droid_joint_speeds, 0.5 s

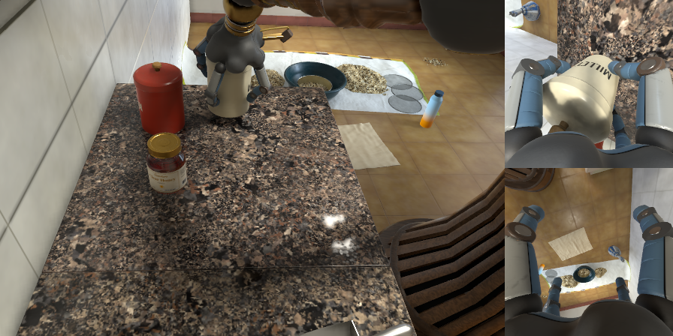R joints -33 100 81 124 83 92 132, 531 -452 264, 10 0 -100, 71 -70 7, 195, tips 0 -110 179, 109 0 179, 0 109 179, -109 0 179. L joints 34 93 -105 89 -83 53 -144, 800 59 93, 18 -35 -92, -93 24 -28, 97, tips 0 60 178, 58 0 178, -1 -56 178, -58 0 178. Torso joints 335. Camera 628 849 554, 9 -74 -67, -98 -18 6

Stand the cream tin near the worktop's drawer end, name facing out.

[0.00, 0.00, 0.00, 0.00, 0.00, 0.00, 0.00, 0.00, 0.000, 0.000, 0.000, 0.000, 0.000, 0.000, 0.000, 0.000, 0.000, 0.000, 0.000, 0.000, -0.04, -0.03, -0.04, -0.05, -0.03, 0.00, -0.01, 0.58, 0.000, 0.000, 0.000, 0.000, 0.000, 0.000, 0.000, 0.000, 0.000, 0.000, 0.000, 0.000, 0.000]
